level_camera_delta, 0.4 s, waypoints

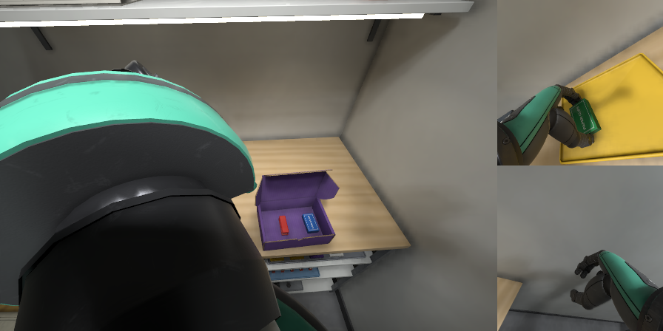R 383 171 135, 21 98 1, 96 -21 -18, 31, tips 15 24 124, 24 70 126, 6 70 125, -10 40 66, -21 39 59. L -193 626 678, 0 100 0, 23 0 -97, 65, tips 15 -5 125, 23 -85 126, 6 -85 125, -10 -40 61, -21 -40 56. Base. Head 60 45. Camera 647, -1 71 70, 100 1 0

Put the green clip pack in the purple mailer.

R500499500500500500499t500500500i500498500m500499500r500500500l500500500 L500480500500500499485t501486500i499508500m500508499r500499496l500499497 B500500500 E497499
